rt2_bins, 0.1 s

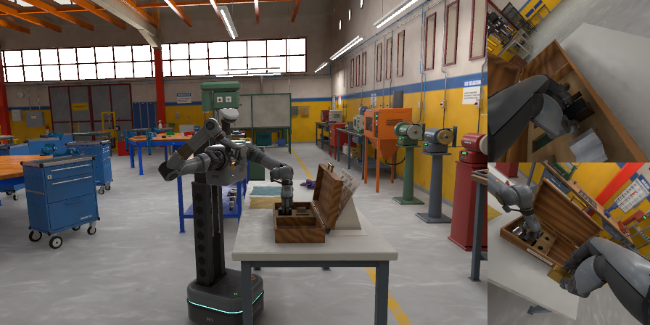R 331 -416 1155, 1 0 -100, 94 34 0, 8, tips 17 33 123, 24 57 125, 6 58 124, -14 43 56. L 505 -151 857, -1 1 -100, -41 91 1, 29, tips 17 -24 124, 26 -70 125, 6 -70 125, -13 -40 66. Base. Camera 1220 -2008 1429, -46 88 -15, 89 46 -3

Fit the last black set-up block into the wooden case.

0 128 128 128 128 128 128 255 128 128 128 128 128 128 128 128 128 128 128 128 128 128 129 128 128 128 176 128 128 128 128 128 128 128 128 128 128 128 128 128 128 128
